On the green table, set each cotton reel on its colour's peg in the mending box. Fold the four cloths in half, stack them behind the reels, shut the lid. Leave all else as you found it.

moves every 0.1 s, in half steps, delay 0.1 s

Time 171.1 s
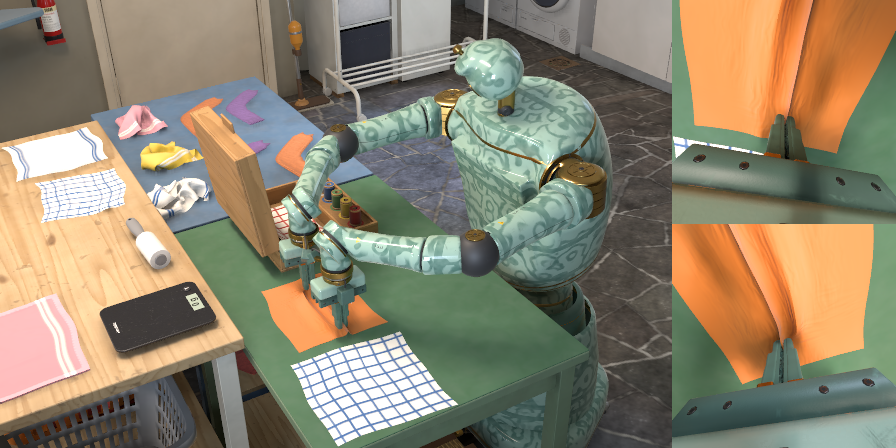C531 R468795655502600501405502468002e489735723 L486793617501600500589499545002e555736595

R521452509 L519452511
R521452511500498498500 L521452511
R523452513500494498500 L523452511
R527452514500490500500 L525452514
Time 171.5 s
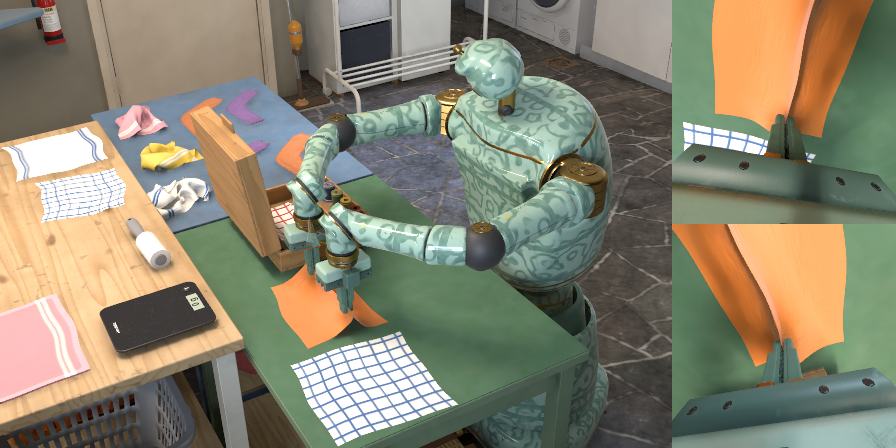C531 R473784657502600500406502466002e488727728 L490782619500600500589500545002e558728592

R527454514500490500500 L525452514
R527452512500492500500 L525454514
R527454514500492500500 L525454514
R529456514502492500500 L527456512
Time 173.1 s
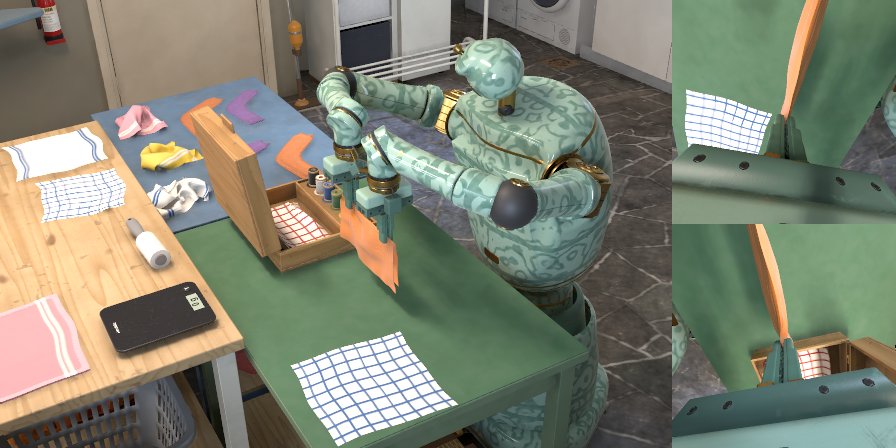C531 R496749669501600500411501455002e490703740 L513747630500600500589500545002e570703587

R512486505 L512486505
R506494502 L506494502
hold
hold
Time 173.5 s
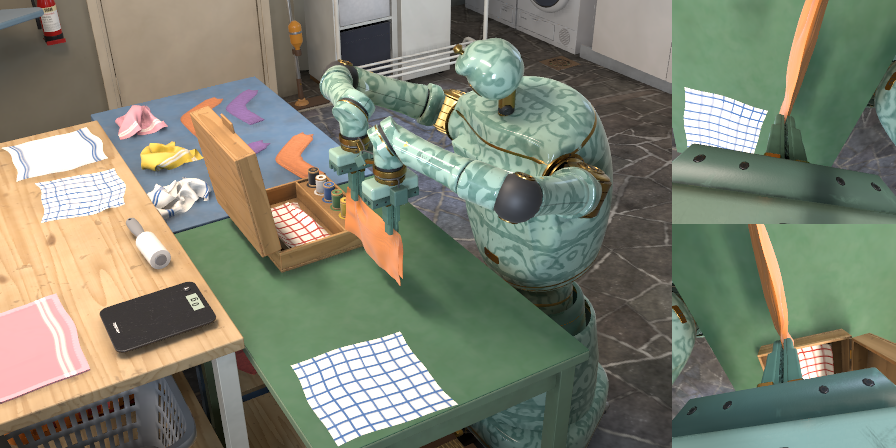C531 R499746670501600501411501455002e491700741 L516744632500600500589500545002e571701587

hold
hold
hold
hold
B500495500
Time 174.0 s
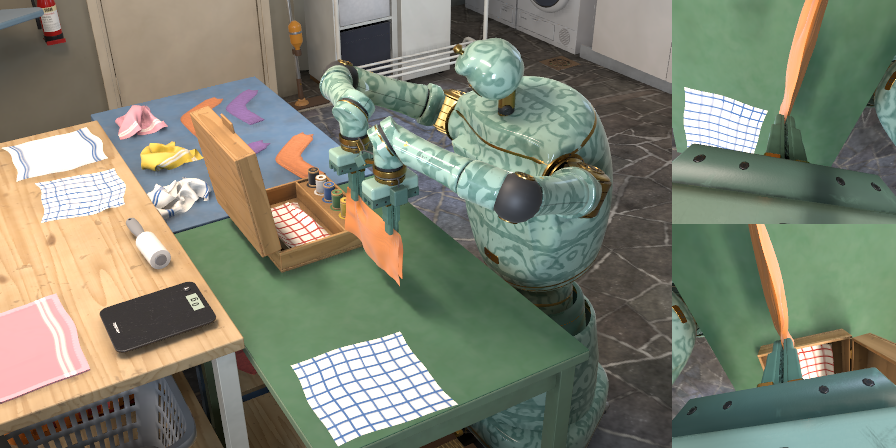C531 R499746670501600501411501455002e491700741 L516744632501600500589499545002e571701587

B500486500
R500498504 B500476500
B499466499
B499457499
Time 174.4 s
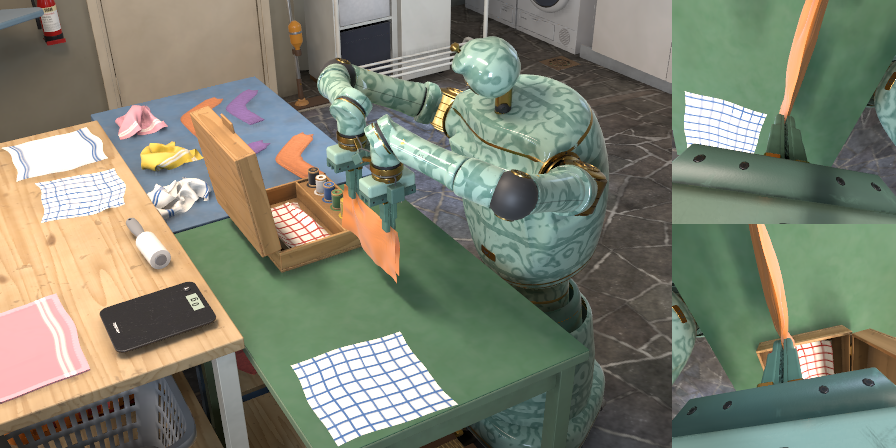C531 R496746676501600501411501455002e487700749 L512744638500600500589499545002e567701595

B499449500
B499442500
B499437500
B499434500
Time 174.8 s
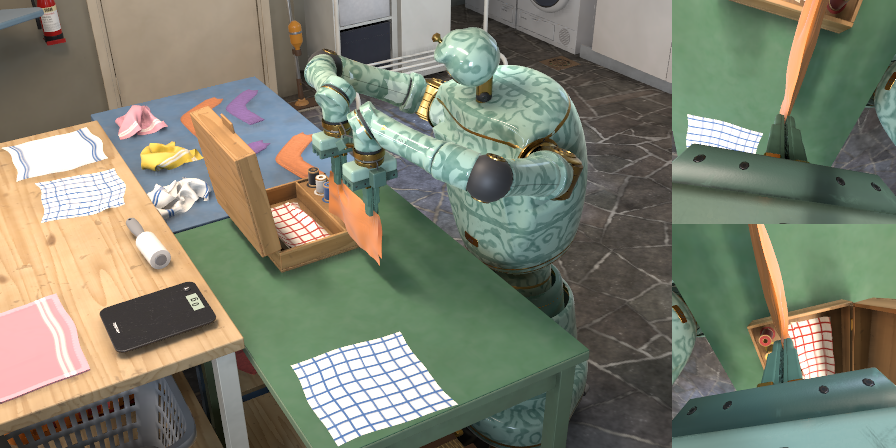C531 R486746696501600501411501455002e477700771 L503744658500600500589499545002e557701616

B499434500
B499435499
B500438499
B500443499
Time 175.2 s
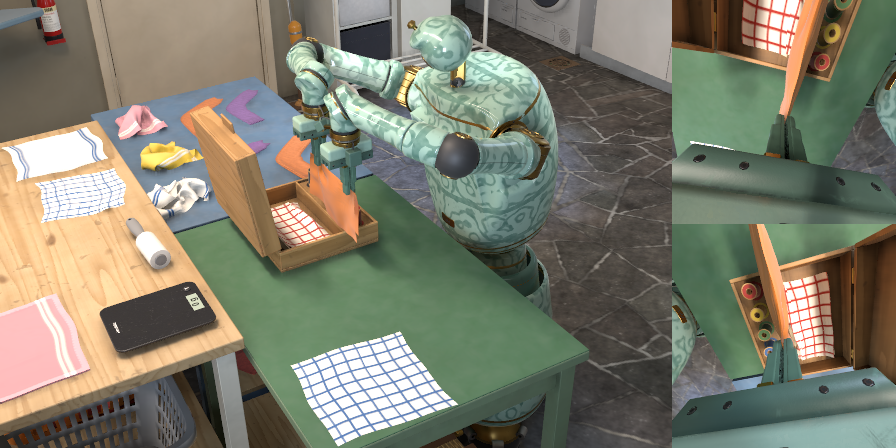C531 R475746718501600501411501455002e468700789 L492744680501600500589499545002e548701635

B499449500
B499457500
B499465500
B500475500
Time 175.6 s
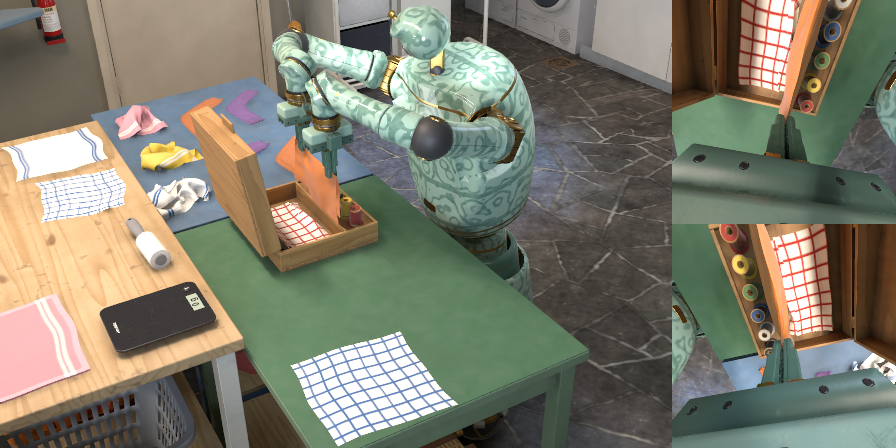C531 R465745740501600500411501455002e457700812 L481744702501600500589499545002e536701658

L502500498 B500486500
hold
hold
hold
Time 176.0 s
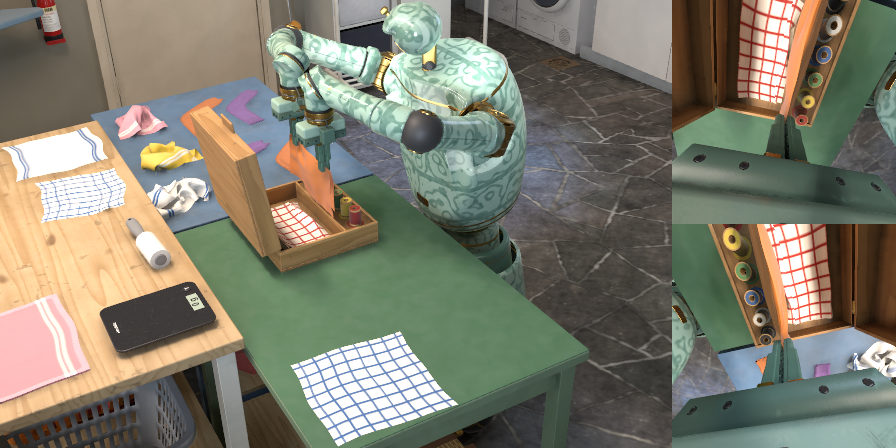C531 R462746744501600501411501455002e455700815 L479744706501600500589499545002e535701661

hold
hold
hold
hold
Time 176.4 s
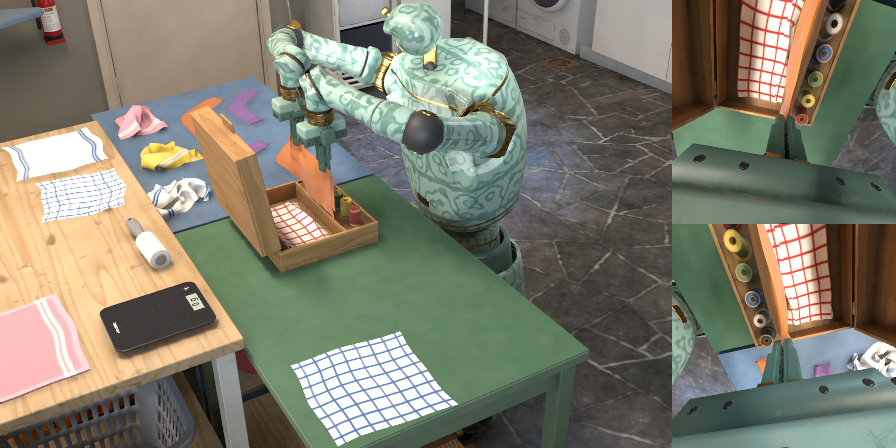C531 R462746744501600501411501455002e455700815 L479744706501600500589499545002e535701661

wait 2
R502502500 L502502500
R504504500 L504504500
R506510500 L506510498
R508516499 L508514499
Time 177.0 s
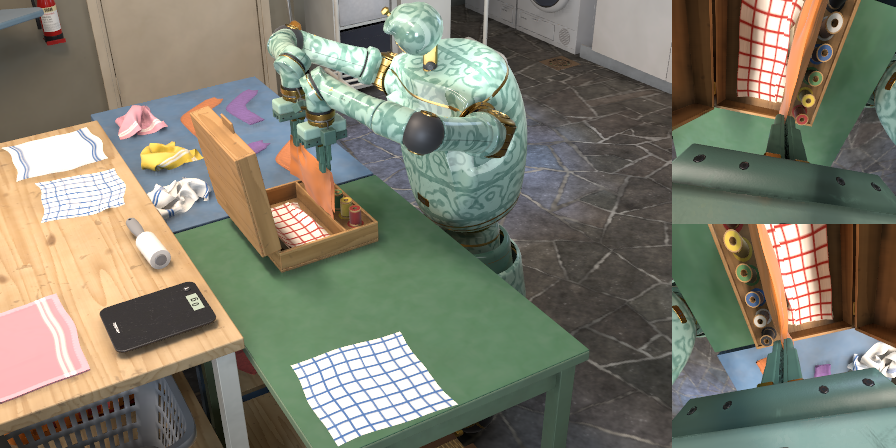C531 R463746744501600501411501455002e455700815 L479745706500600500589499545002e535701661

R508522497 L510520497
R510524499500498502500 L512522497
R508524499 L512524495
R508524499 L510524497
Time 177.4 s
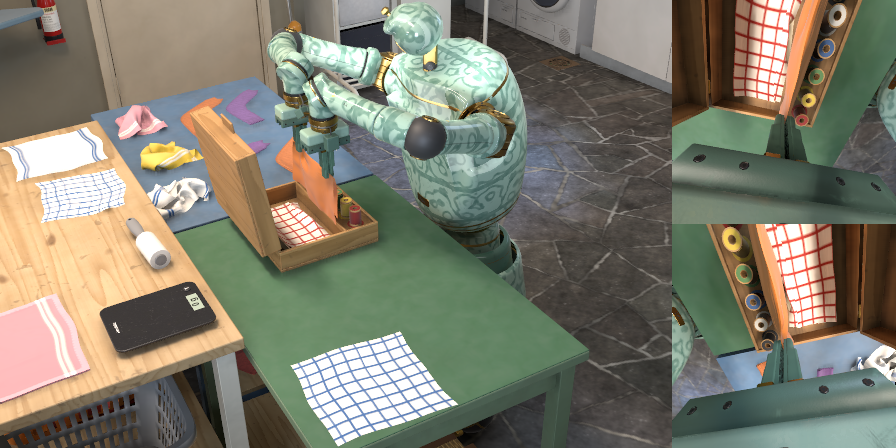C531 R464751744500600501411500455002e454703815 L481749705500600500589499545002e536704658

R504526498498500500500 L504526498
R502526498 L500526498
R496524498 L496524498
R492522496 L494522496
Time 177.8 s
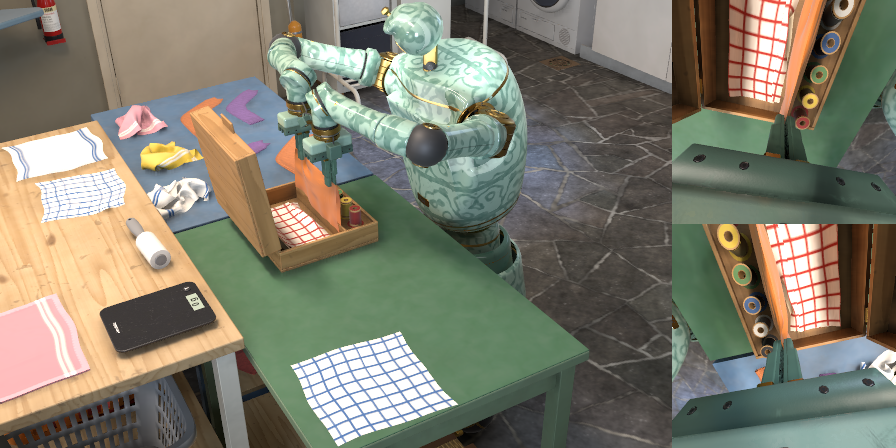C531 R465756743500600500411500455002e453706815 L482754704500600500589500545002e536707657

R486520493 L488520493
R484518493 L485520491
R482516493 L483518491
R483516491 L483516491
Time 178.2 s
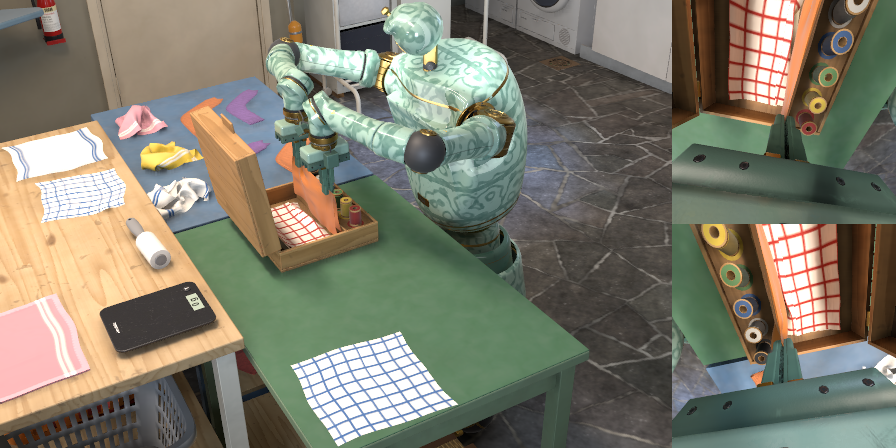C531 R462761742500600500411500455002e452710814 L480759703501600500589499545002e535711657

R483518491 L485516491498498502500
R484518493 L484518493
R486520493 L486520495
R488520493 L488522493
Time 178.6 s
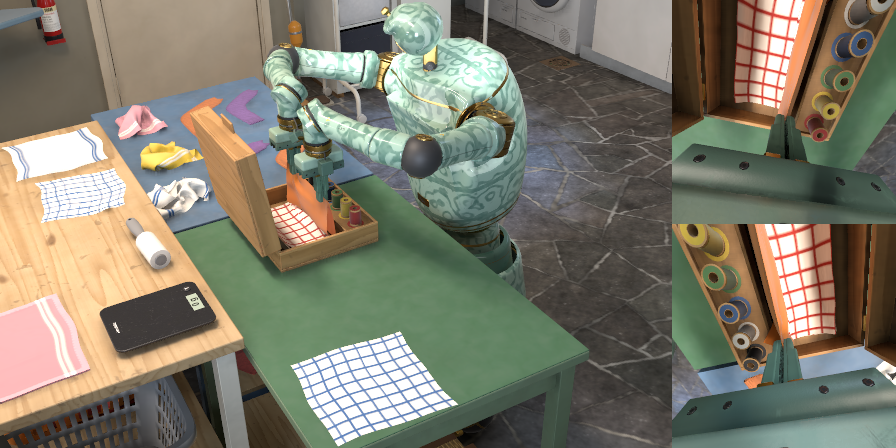C531 R458765740500600500411500455002e451714812 L476763701500600500589500545002e533714657

R486522493 L488522493
R486520493 L486520493
R484518493500500502500 L484518493
R482516493 L483516491
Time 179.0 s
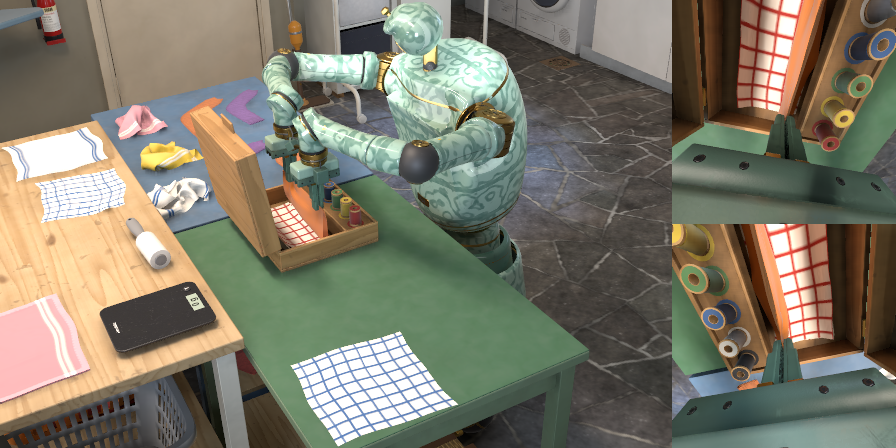C531 R455770738500600500411500455002e451717810 L472768699500600500589500545002e531718658

R483516491 L483516491
R481514491 L483514491
R481514491 L483514491
R481512491 L481514491
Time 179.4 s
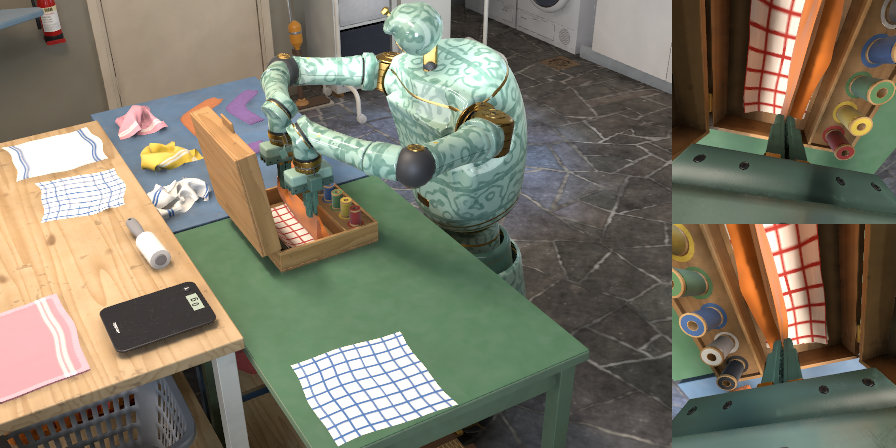C531 R452773737500600500411500455002e451720809 L469771698500600500589500546002e530720658

R481512491 L481512489
R481512491 L481512489
R479510491 L479510489
R479510491 L479510489
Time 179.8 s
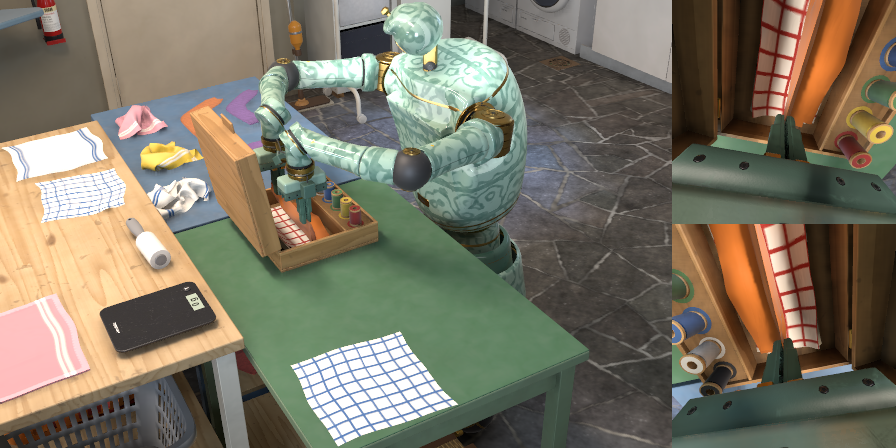C531 R448776734500600500411500455002e451722807 L465774695500600500589500546002e528723660

R479510491 L481510489
R481512491 L483514491
R483516491 L482516493
R484520493 L484518493
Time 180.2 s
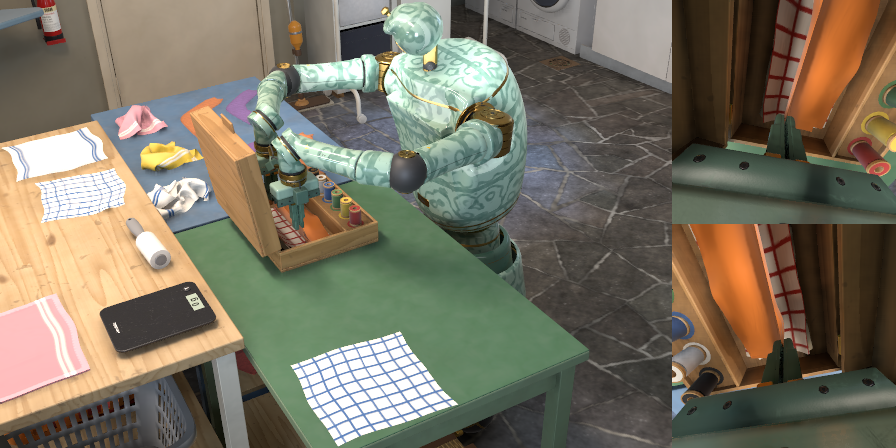C531 R443778732500600500411500455002e451725804 L460777693500600500589500546002e525725662

R486522493 L488522493
R490522495 L490522493
R492520496 L490520495
R492516497 L492516497
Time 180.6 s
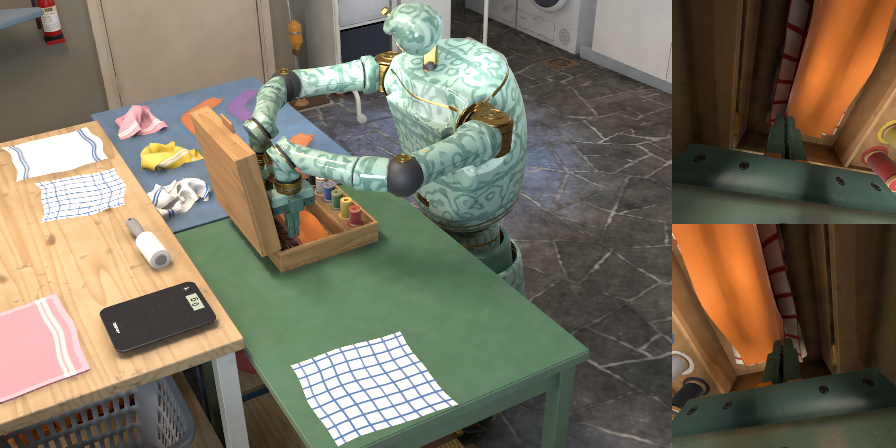C531 R440784730500600500411500455002e452729802 L457782692500600500589500546002e523729663

R494510498 L496512498
R496506498 L498506498
hold
L500500500
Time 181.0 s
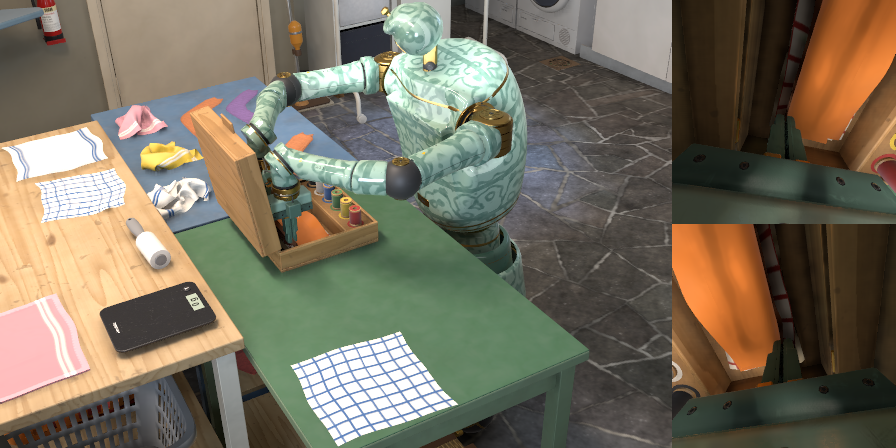C531 R438786730500600500411500455002e452730801 L456784691500600500589500546002e523730664

hold
hold
R498500500502500500512 L498500498500500500512
R494500498502500500520 L494500498500500500520
R492500496 L492500496
